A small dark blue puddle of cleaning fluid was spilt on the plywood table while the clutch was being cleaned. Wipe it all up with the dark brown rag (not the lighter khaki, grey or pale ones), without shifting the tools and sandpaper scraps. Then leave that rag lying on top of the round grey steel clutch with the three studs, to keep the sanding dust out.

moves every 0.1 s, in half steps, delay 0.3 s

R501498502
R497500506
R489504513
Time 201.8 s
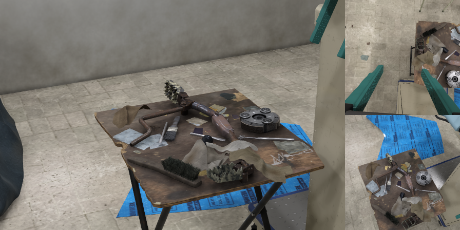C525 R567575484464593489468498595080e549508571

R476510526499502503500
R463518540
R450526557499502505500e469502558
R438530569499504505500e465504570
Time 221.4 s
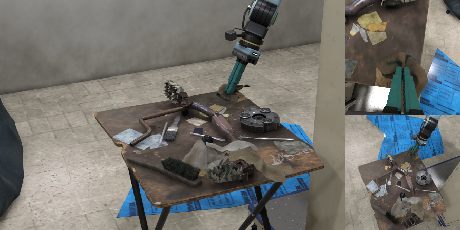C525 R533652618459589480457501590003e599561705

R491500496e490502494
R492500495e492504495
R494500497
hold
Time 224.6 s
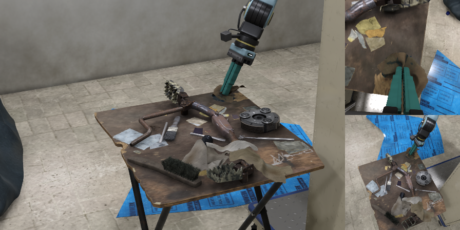C525 R530652617459589480457501590003e596562704

hold
hold
hold
hold
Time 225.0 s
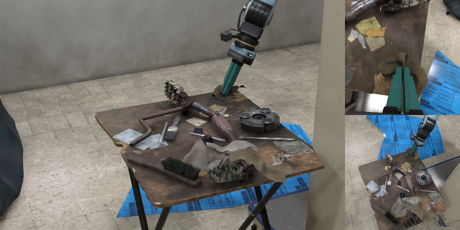C525 R530652617459589480457501590003e596562704

hold
hold
hold
hold
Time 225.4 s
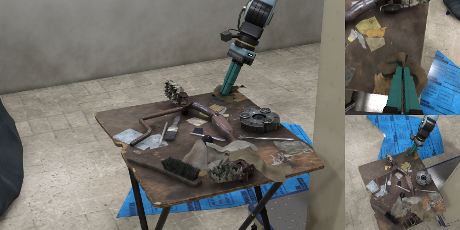C525 R530652617459589480457501590003e596562704

hold
hold
hold
hold
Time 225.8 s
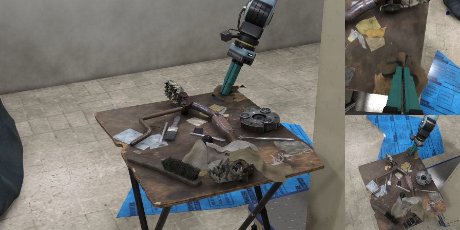C525 R530652617459589480457501590003e596562704

hold
hold
hold
hold
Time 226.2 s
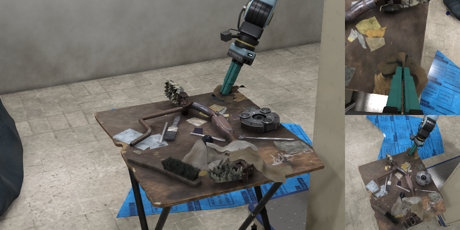C525 R530652617459589480457501590003e596562704

hold
hold
hold
hold
